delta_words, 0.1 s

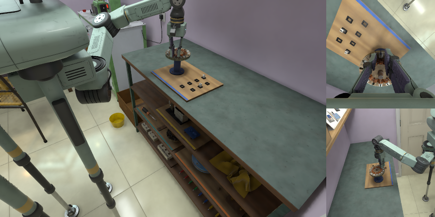R 65 390 875, 0 100 0, -95 0 30, 22. Base. Camera 545, 0 67 75, 100 0 0

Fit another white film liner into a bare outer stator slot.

R up 3 open 1 B500500500
